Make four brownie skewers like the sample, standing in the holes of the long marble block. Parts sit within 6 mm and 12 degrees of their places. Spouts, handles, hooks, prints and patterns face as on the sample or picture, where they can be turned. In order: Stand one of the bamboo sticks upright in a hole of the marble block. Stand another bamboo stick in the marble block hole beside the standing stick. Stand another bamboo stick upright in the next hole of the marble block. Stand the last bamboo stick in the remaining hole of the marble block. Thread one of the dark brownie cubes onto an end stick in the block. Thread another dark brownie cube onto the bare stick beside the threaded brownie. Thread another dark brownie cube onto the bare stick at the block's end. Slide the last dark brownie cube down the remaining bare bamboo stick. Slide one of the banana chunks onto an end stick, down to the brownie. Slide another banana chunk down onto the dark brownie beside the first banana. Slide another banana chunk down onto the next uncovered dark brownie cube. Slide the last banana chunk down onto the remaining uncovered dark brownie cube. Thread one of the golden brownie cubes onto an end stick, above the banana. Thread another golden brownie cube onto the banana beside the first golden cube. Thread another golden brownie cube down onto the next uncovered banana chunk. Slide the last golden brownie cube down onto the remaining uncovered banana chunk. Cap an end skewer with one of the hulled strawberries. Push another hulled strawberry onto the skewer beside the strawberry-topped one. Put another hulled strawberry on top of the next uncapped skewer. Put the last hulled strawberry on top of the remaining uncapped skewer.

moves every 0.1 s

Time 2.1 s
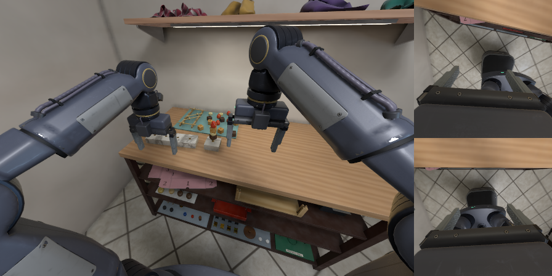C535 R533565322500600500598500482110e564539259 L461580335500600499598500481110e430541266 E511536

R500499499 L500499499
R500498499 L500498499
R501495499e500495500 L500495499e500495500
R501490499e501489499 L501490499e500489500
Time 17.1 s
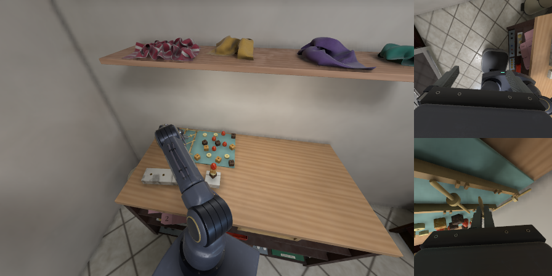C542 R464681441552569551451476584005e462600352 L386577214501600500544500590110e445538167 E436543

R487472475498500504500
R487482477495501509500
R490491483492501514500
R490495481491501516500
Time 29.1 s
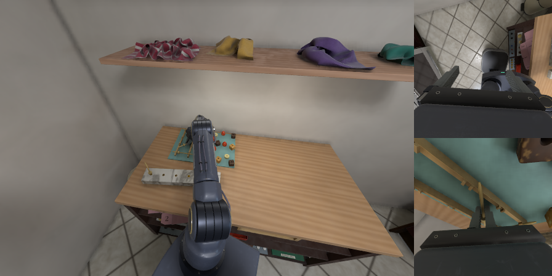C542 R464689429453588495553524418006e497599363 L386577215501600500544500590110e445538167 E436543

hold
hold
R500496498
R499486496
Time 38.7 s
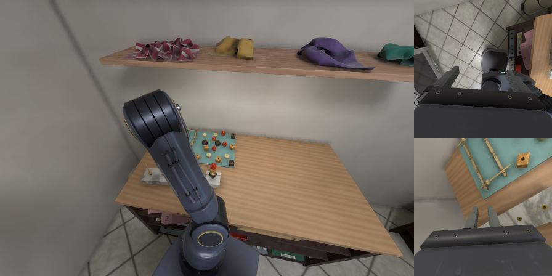C542 R449653381481582555572549452022e476542305 L386577215501600500544500590110e445538167 E436543

R507506513488509511500
R505504511489509511500
R504504509489509512500
R504504507489509512500
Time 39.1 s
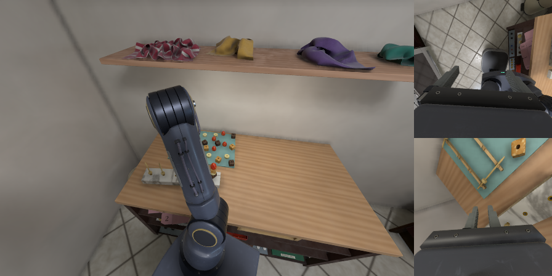C542 R451656386472586542554550432022e482543315 L386577215501600500544500590110e445538167 E436543

R504504507488509511500
R503504506488509511500
R503504507489509511500
R504504507489509511500
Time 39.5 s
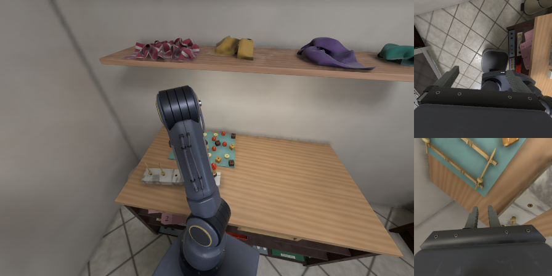C542 R452658389463587531536544418022e485546321 L386577215501600500544500590110e445538167 E436543

R505507510489509512500
R507511513489509512500
R508514515489509511500
R507515514488509511500
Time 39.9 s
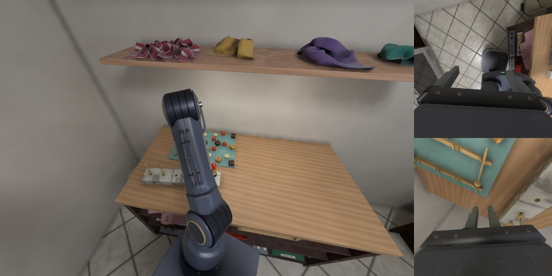C542 R455663395452585522517534407022e485552331 L386577215501600500544500590110e445538167 E436543

R506516514488509511500
R506517513489509511500
R507519513489510511500
R507520513489510511500
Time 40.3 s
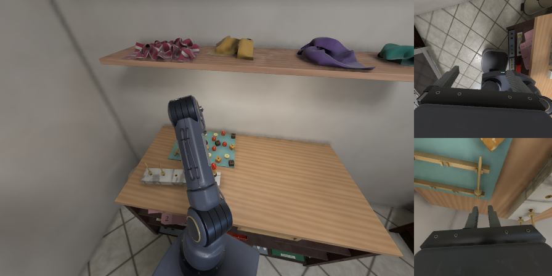C542 R457670400443580516502520402022e485562342 L386577215501600500544500590110e445538167 E436543

R506521513489509511500
R505521512490508511500
R505517509491508510500
R504510505493506507500
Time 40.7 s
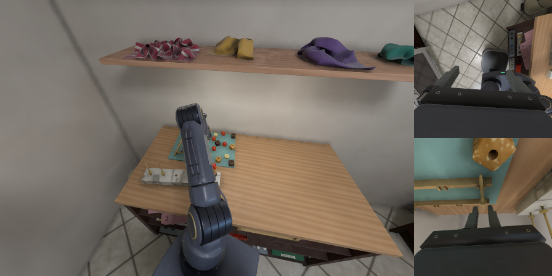C542 R459679406432573512487504401022e487575352 L386577215501600500544500590110e445538167 E436543

R501503501497503504500
R500501500499501501500
hold
hold
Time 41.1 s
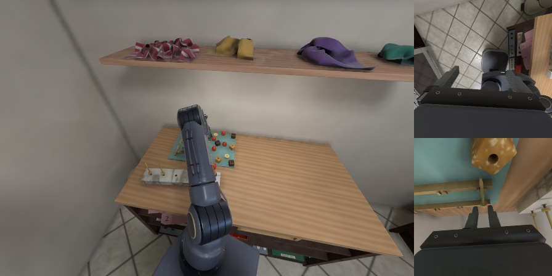C542 R459681406430571511484500401022e488577354 L386577215501600500544500590110e445538167 E436543

hold
R501498499
R501497498
R501497498
hold
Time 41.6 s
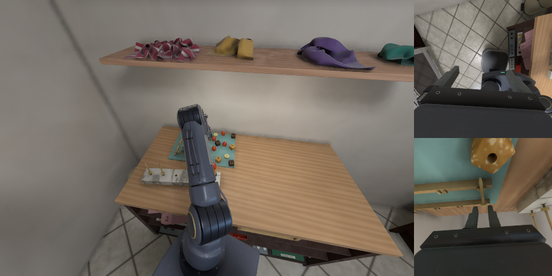C542 R459680406430571511484500401022e488576353 L386577215501600500544500590110e445538167 E436543

hold
R500508499
R500516498
R500520498500501500500
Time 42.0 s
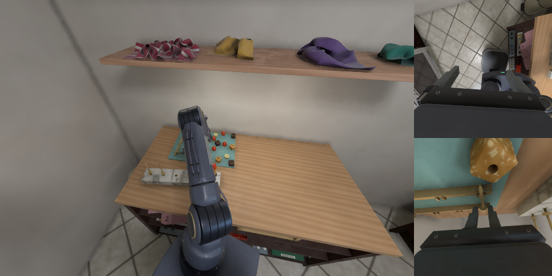C542 R459684406430571511484500401022e488579355 L386577215501600500544500590110e445538167 E436543

R500517499
R500509499
R500502499
hold
R501499499500500500478
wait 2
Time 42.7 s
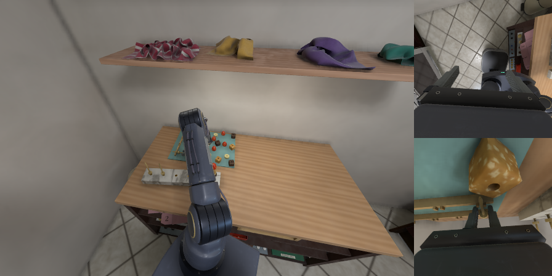C542 R459689406431571511484500401022e488582356 L386577215501600500544500590110e445538167 E436543

hold
hold
hold
hold
